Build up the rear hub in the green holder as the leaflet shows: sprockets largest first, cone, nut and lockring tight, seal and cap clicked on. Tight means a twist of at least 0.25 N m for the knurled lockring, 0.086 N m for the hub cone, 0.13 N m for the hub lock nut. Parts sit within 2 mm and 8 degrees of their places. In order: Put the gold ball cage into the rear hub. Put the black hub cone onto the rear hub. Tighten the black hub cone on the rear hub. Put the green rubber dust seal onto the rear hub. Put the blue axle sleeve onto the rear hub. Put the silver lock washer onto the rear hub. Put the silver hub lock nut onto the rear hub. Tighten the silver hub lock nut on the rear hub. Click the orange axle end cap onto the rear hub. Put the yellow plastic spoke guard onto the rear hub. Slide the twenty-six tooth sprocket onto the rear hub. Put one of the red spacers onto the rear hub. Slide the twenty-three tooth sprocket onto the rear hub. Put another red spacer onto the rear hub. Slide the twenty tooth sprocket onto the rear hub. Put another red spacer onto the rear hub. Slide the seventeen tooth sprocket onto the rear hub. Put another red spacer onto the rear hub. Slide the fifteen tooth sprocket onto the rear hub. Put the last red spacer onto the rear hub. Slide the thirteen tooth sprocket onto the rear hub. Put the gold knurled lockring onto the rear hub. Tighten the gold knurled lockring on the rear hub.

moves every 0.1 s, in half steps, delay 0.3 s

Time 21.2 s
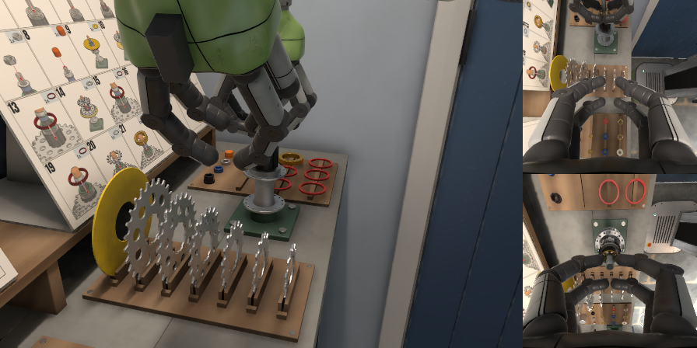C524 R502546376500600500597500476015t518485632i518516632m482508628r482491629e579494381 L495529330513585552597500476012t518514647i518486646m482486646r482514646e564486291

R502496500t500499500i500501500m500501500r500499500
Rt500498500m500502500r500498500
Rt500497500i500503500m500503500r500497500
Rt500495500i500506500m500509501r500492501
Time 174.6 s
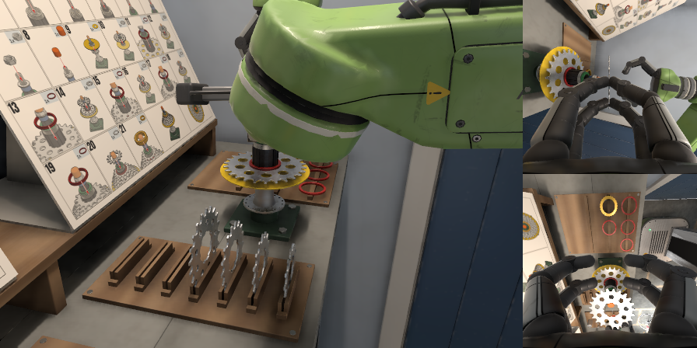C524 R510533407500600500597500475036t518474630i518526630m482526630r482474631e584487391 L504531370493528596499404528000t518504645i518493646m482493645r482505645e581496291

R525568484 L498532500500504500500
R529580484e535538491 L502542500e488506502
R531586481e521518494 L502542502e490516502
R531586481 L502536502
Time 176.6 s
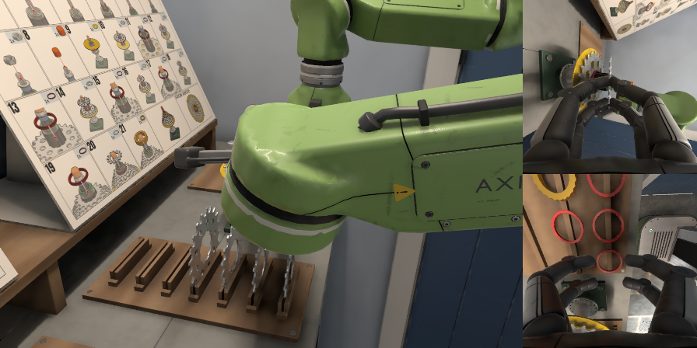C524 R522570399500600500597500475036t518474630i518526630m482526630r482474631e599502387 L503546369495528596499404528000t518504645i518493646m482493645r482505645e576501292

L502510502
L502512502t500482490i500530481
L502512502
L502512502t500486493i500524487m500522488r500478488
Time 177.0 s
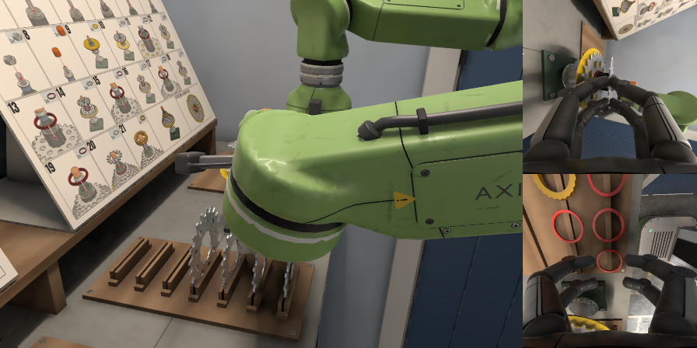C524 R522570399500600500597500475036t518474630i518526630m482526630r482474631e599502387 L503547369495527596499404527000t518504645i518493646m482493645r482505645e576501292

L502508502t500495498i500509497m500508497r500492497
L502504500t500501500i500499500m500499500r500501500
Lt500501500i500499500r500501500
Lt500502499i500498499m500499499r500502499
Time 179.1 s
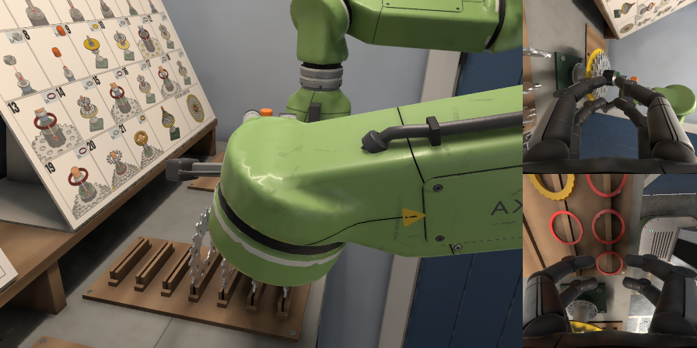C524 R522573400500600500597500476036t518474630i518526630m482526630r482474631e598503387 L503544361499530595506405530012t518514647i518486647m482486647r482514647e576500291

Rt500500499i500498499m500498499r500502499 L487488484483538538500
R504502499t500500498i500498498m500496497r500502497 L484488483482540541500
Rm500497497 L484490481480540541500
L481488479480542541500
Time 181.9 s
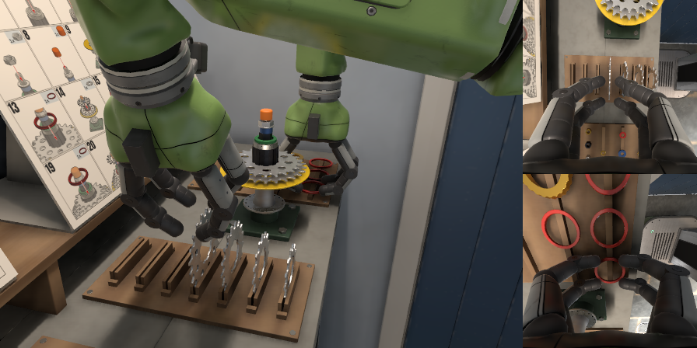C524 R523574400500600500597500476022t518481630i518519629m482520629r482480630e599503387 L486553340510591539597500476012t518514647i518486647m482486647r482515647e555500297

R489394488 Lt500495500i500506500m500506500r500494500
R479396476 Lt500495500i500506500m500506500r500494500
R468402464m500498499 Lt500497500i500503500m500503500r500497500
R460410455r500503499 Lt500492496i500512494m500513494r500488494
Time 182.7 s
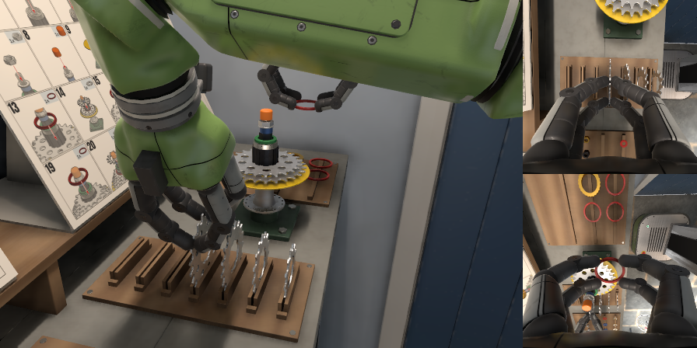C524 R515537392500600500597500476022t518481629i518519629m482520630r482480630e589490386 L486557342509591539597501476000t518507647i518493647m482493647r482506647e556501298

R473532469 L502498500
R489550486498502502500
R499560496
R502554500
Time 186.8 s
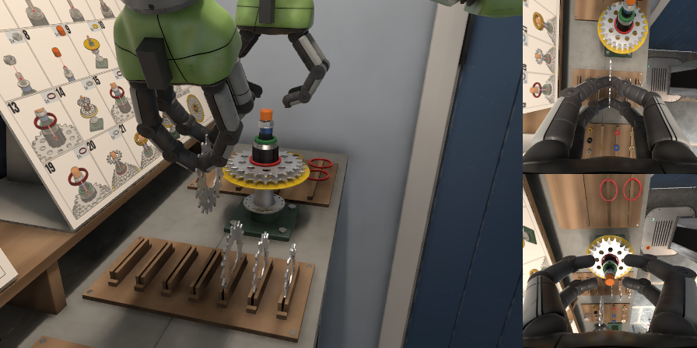C524 R506535391499600500597501475035t518474630i518525630m482525631r482474631e582489387 L488536346512590542598496481000t518506646i518494646m482494646r482506646e553491299

R511496534 L508480509520462457500
L508482509520462457500
L510484510520462457500
L510484510520462457500
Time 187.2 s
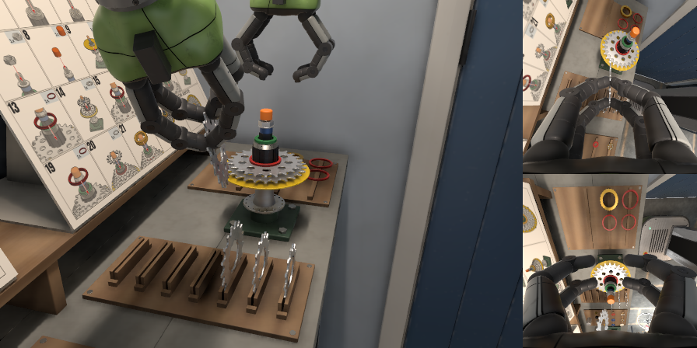C524 R510533407500600500597500476035t518474630i518525630m482525631r482474631e584488391 L489531349525576559593465506000t518506646i518494646m482494646r482506646e549486297

L512488510520462457500
L515492511520464459500
L517494513519466461500
L517496515517466464500
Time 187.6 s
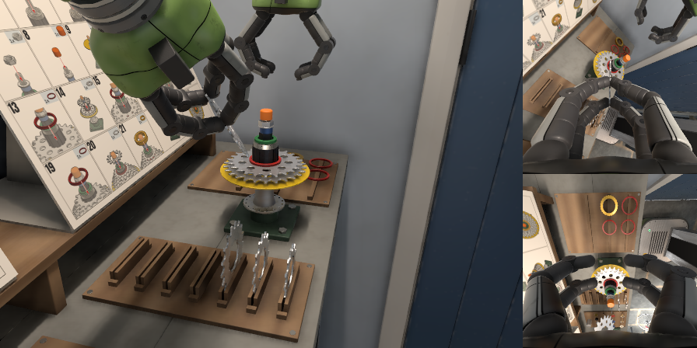C524 R510533407500600500597500476035t518474630i518525630m482525631r482474631e584487391 L490528351528561574577440521000t518506646i518494646m482494646r482506646e550485294

L523498522517466462500
L526500527518466459500
L527506531519466461500
L527512531517466464500
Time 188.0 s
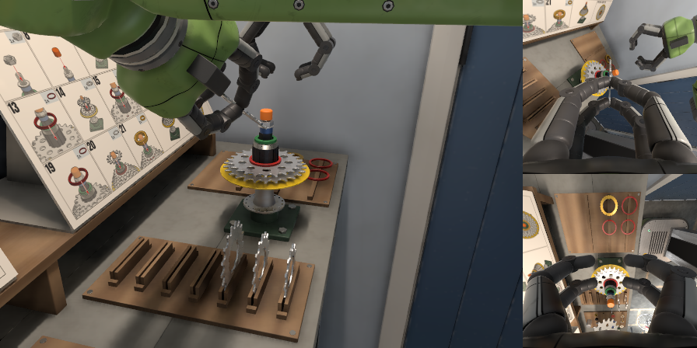C524 R510533407500600500597500476035t518474630i518525630m482525631r482474631e584487391 L493526355521542588547417529000t518506646i518494646m482494646r482506646e556487292

L526514525517468464500
L523512520517470466500e553522497
L521510520511476475500e543520499
Re502490500 L519508525503484483500e535518501
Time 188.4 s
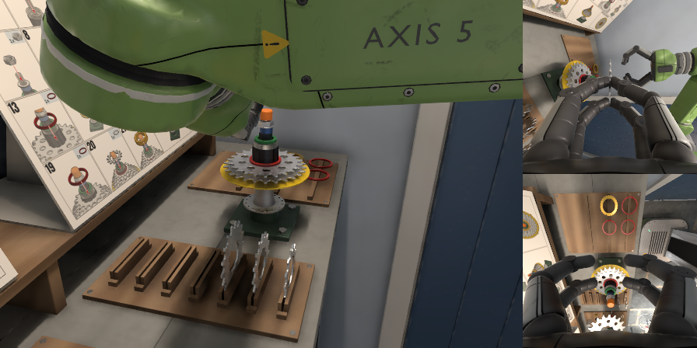C524 R510533407500600500597500476035t518474630i518525630m482525631r482474631e584487391 L497527361510529595520406527000t518506646i518494646m482494646r482506646e567491292

L521510534492494493500e526514505
L523514540487498499500
L516510529490500500500
hold
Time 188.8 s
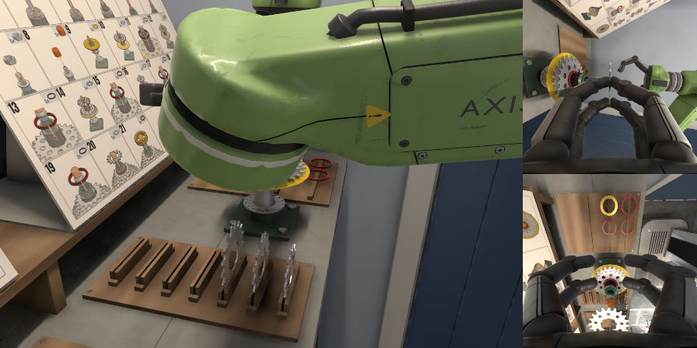C524 R510532407500600500597500476035t518474630i518525630m482525631r482474631e584486391 L501529366500524597500403524000t518506646i518494646m482494646r482506646e575495292

hold
L502498498
R502504502 L502500500
R504530507 L500510502500502500500
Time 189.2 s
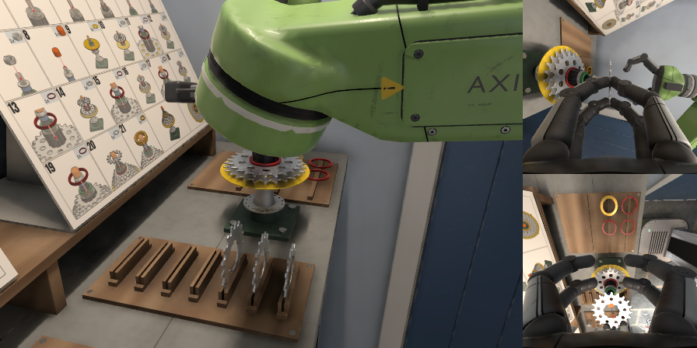C524 R510533407500600500597500476035t518474630i518525630m482525631r482474631e584486391 L503532371500529596500404529000t518506646i518494646m482494646r482506646e576495292

R505562515 L498522502500504500500
R508590521 L496534503
R508602527 L498542500
R508608527500502502500 L502544502
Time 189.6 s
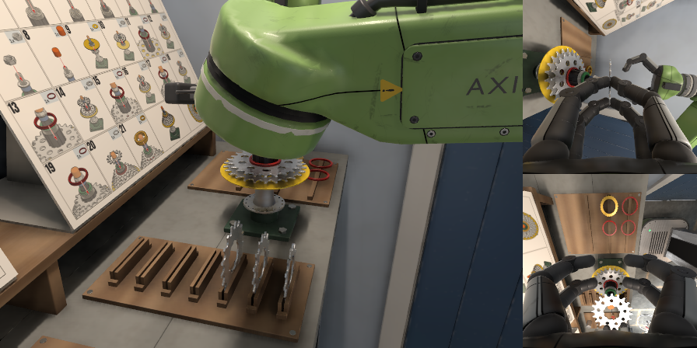C524 R510539408501600500597499476035t518474630i518525630m482525631r482474631e584490391 L503534371502529596500404529000t518506646i518494646m482494646r482506646e574495293

R507604525 L502538502
R508590521e505528505 L502526502
R508568517 L502514500
R504538509 L504504497
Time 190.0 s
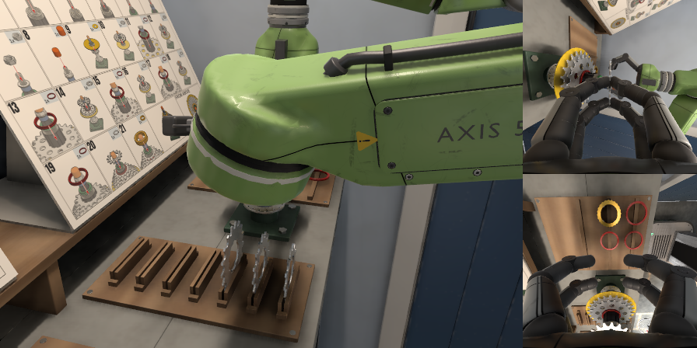C524 R511558413501600500597499475035t518474630i518525630m482525631r482474631e586499393 L503542372502529596500404529000t518506646i518494646m482494646r482506646e572498293

L503502495
L503502493
R504498499
L501502496
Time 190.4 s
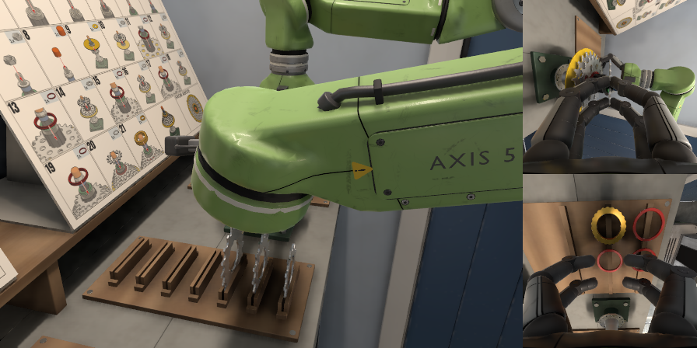C524 R512570416500600500597500475035t518474630i518525630m482525631r482474631e586502393 L503545371502529596500404529000t518506646i518494646m482494646r482506646e572499294

L501502496
L502504498
L504504497
L502504498
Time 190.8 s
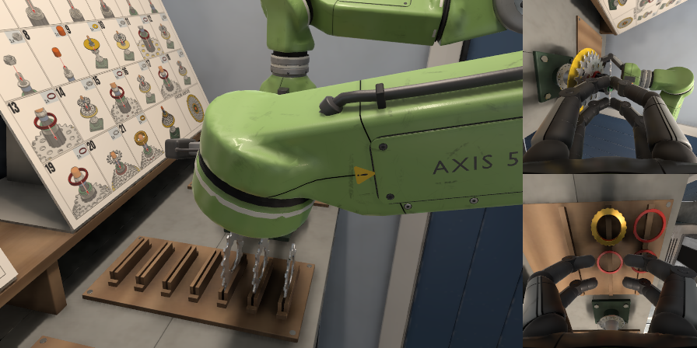C524 R512570416500600500597500475035t518474630i518525630m482525631r482474631e586502393 L503545371502529596500404529000t518506646i518494646m482494646r482506646e571499293

L500504498
L502504500
L504504499
L502504500
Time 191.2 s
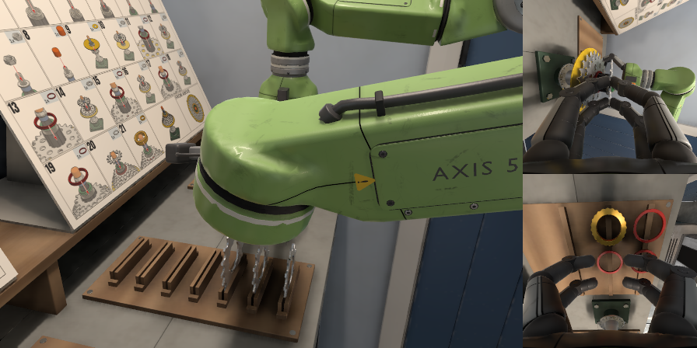C524 R512570416500600500597500475035t518474630i518525630m482525631r482474631e586502393 L503546371502529596500404529000t518506646i518494646m482494646r482506646e571499294

L502504500
L502506500
L502510500t500485492i500522488m500524486r500478488
Lt500495498i500508497m500509497r500492497
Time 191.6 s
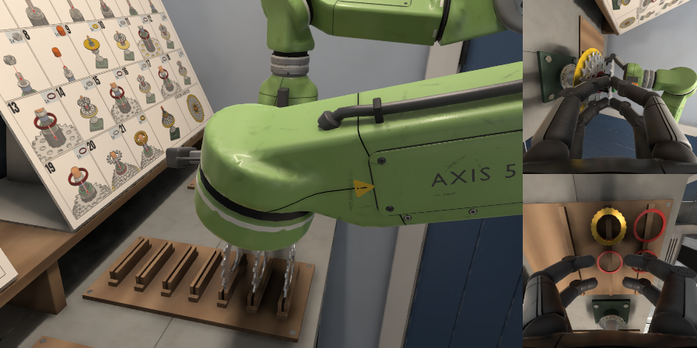C524 R512570416500600500597500475035t518474630i518525630m482525631r482474631e586502393 L503547371502529596500404529000t518506646i518494646m482494646r482505646e571500294

L502502498t500501500i500499500m500499500r500501500
Lt500501500m500499500r500501500
Lt500502499i500499499m500499499r500501499
L501500496t500502499i500498499m500498499r500501499
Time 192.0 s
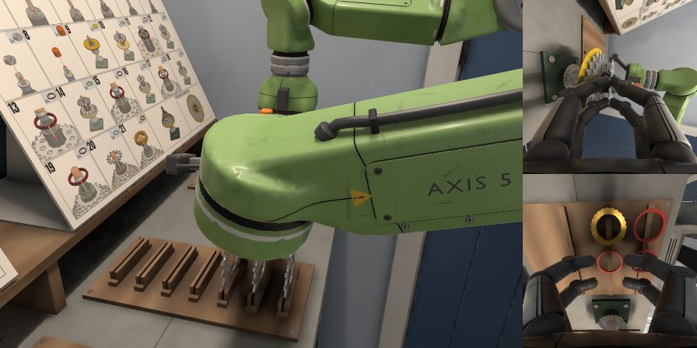C524 R512570416500600500597500475035t518474630i518525630m482525631r482474631e586502393 L503549371502529596500404529000t518506646i518493646m482493647r482506646e571500294

L502500491t500503500i500497500m500497500r500503500
L501502487t500502500i500497500m500497500
L501502485t500501500i500497500m500497500
L501500484
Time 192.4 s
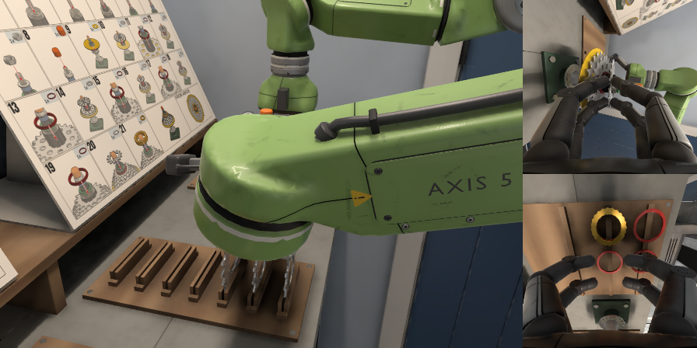C524 R512570416500600500597500475035t518474630i518525630m482525631r482474631e586502393 L503549370502529596500404529002t518510645i518491646m482491646r482509646e571500293

L503496483i500499500
L502496489i500501500m500501500
Li500500501m500500501
Lt500501500r500501500
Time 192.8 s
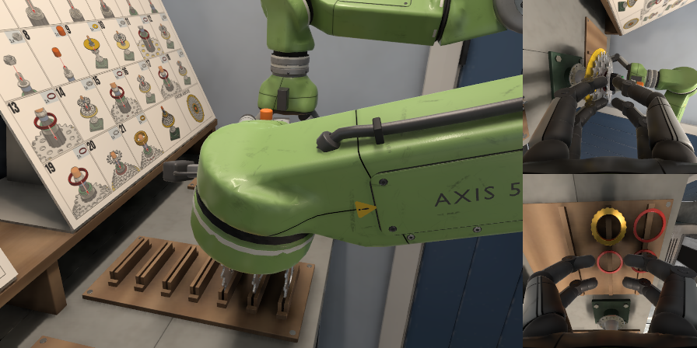C524 R512570416500600500597500475035t518474630i518525630m482525631r482474631e586502393 L503549367502529596500404529006t518511645i518488646m482488646r482511646e571500293

Lt500502501m500499500
R500500500 L501494496500502502500t500504501i500497500m500497500r500504500
R502508500 L501474484497508507500
R502518500 L498454472495514513500m500498500
R502524500 L496456470493516516500
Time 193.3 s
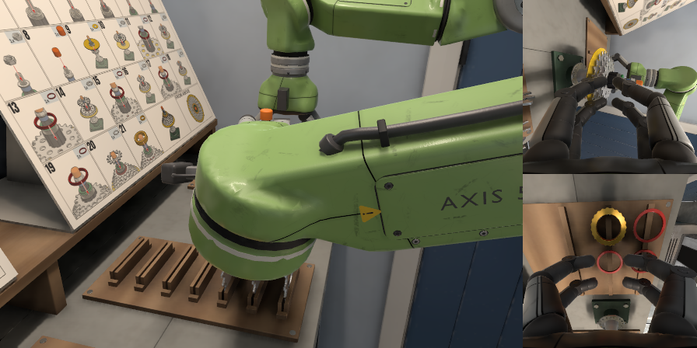C524 R512570416500600500597500475035t518474630i518525630m482525631r482474631e586502393 L503549366502529596501404529008t518512646i518488647m482488647r482512646e571500293

R500522500t500505500i500498500m500497500r500503500 L495472477492518518500
R502518500t500510500i500492500m500491500r500508500 L494484481489526525500
R502510500t500512500i500488500m500488500r500512500 L492488483484534532500
R502504500t500500499i500498500m500498499r500502499 L492490483481540539500
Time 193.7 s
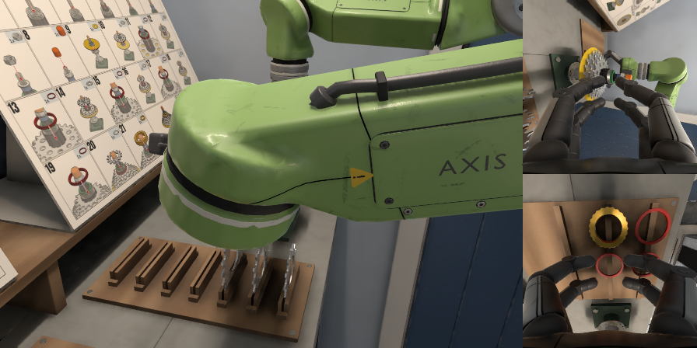C524 R512574416500600500597500475034t518475630i518525630m482525631r482474631e586503394 L502542361509534594514406533013t518515646i518485647m482486647r482515646e569497292

Rt500500499i500498498m500497498r500502498 L494492483482542541500
Rm500496496 L494492479482542541500
Rt500501499m500497498 L491492475482540541500
Rm500498499 L491494475480540541500
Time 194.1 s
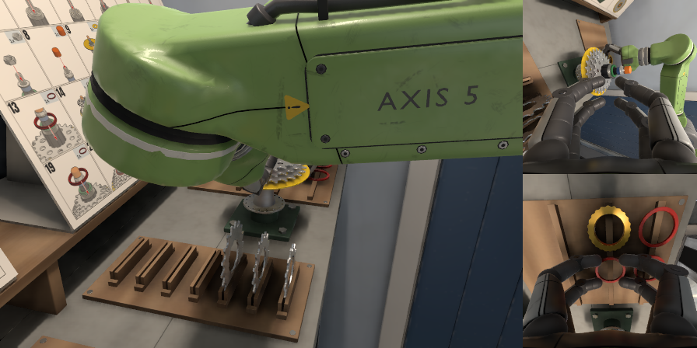C524 R512576416500600500597500475022t518481630i518520631m482520631r482480631e586504394 L501540358520546587541416535013t518515646i518485647m482486647r482515646e562494293

L493496475480542541500
L493500475482542541500
L492504473482540541500
L492510471481540539500
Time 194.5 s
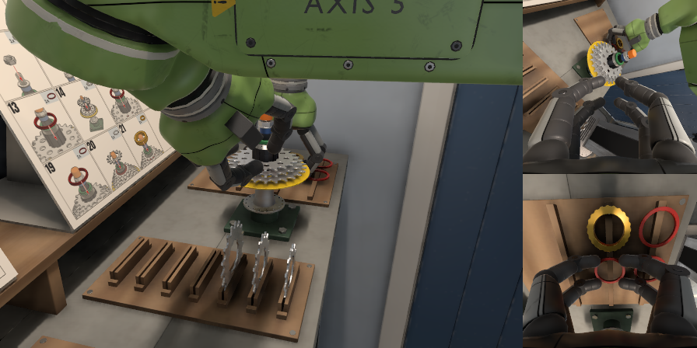C524 R512576416500600500597500475022t518481630i518519629m482520629r482480630e586504394 L499540353527563573572437528013t518515646i518485647m482486647r482515646e557491294

L492512469480540541500
L492516469480540541500
L492520471481540539500
L495518477483536536500
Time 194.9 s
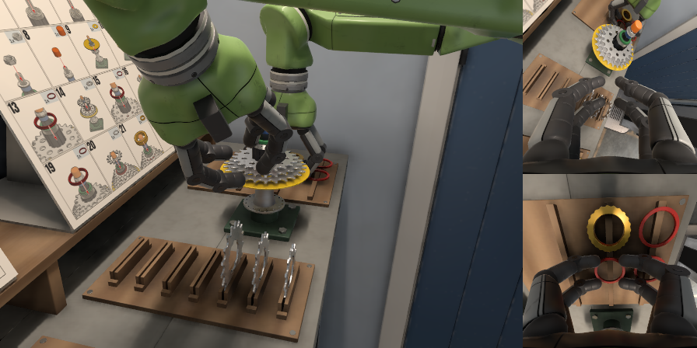C524 R512576416500600500597500475022t518481629i518519629m482520629r482480630e586504393 L496542346526579556592463510013t518515646i518485647m482486647r482515646e557492296

L496514482485532534500
L500512488487526527500
L500514490490520520500
L501526494494512511500
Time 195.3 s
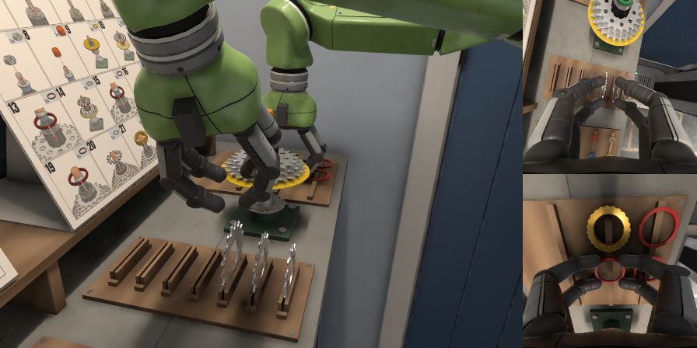C524 R512576416500600500597500475022t518481629i518519629m482520629r482480630e586504394 L494546341515591540599489487013t518515646i518485647m482486647r482515646e560496297

L499536496
L500528498
hold
hold
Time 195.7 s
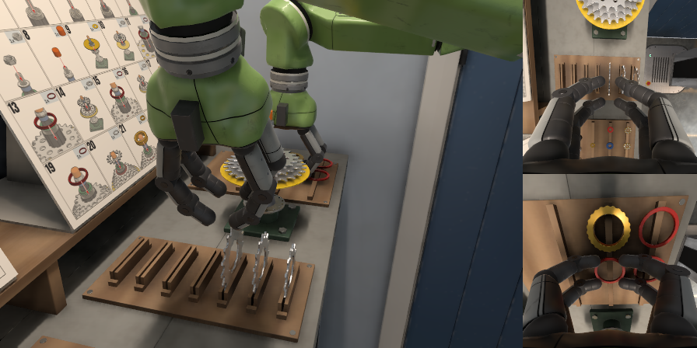C524 R512576416500600500597500475022t518481629i518519629m482520629r482480630e586504394 L494551339508594533597500475013t518515646i518485647m482486647r482515646e562499297

hold
R502494500 L503510504
R502484500 L504522507
R502458498 L506528509
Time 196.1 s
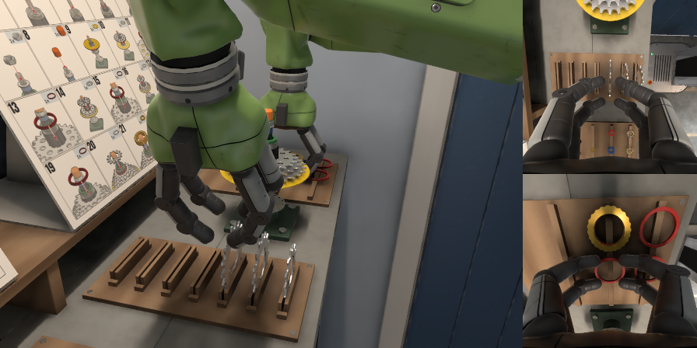C524 R512576416500600500597500475022t518481629i518519629m482520629r482480630e586504394 L493553339508594533597500475013t518515646i518485647m482486647r482515646e563500297

R500432492 L506524509t500498500i500503500m500503500r500498500
R496410478 L504516507t500495500i500505500m500505500r500496500
R493400465 L503510504m500505500
R490398451 Lt500495500i500505500m500505500r500496500
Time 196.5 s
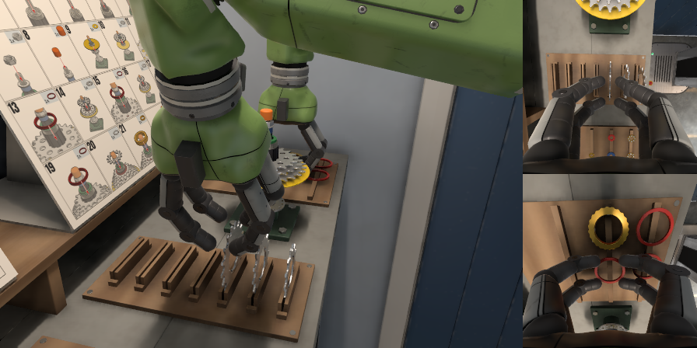C524 R512571416500600500597500475022t518481629i518519629m482520629r482480630e587502393 L494558340509594533597500475013t518515646i518485647m482486647r482515646e563501297

R488404441 Lt500495500i500505500m500505500r500496500
R486408433 Lt500495500i500505500m500505500r500496500
R485412430 Lt500498500i500505500r500496500
R481428418 Lt500501499i500500499m500500499r500496500
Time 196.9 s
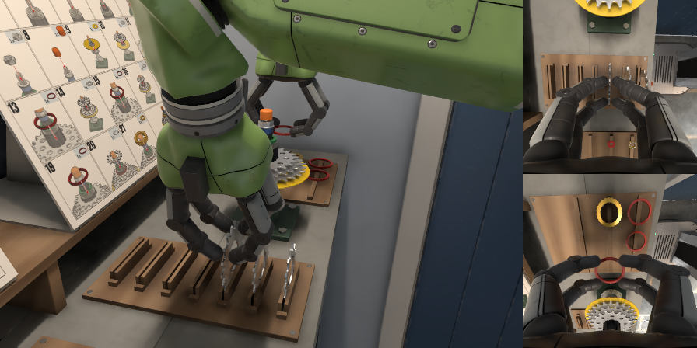C524 R510549407499600501597501475022t518481629i518519629m482520629r482480630e586495391 L494560341508594533597500475001t518508647i518491647m482492647r482510646e563502297

R479450408 Lt500494498i500508497m500508497r500494498
R482478412m500499500 Lt500485493i500519490m500520490r500483491
R484502426 Lt500478488i500529482m500531481r500473483
R492530453 Lt500477487i500532480m500532479r500471481
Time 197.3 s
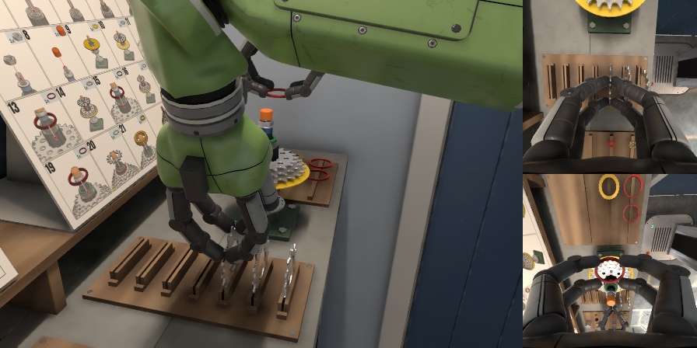C524 R507535393500600501597501475022t518481629i518519629m482520629r482480630e581489386 L494560341508594533597500475000t518508647i518492647m482492647r482508647e563502297

R497548476 Lt500478487
R503558493498500500500 Lm500531480
R502554500e502522502
R502534502e502512502
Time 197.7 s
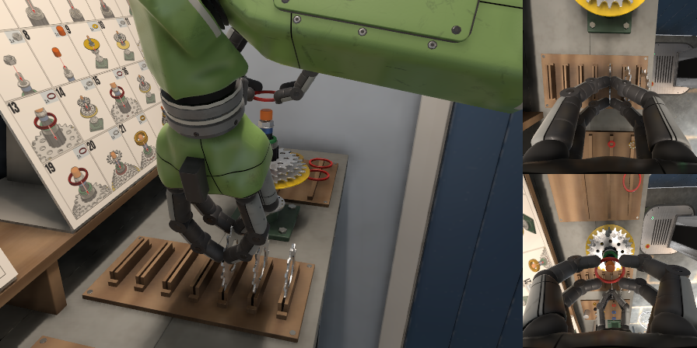C524 R503538380500600501597500475022t518481629i518519629m482520630r482480630e579491383 L494560341508594533597500475000t519506646i518494646m482494646r482506646e563502297

Re500504502
hold
R502498500
hold
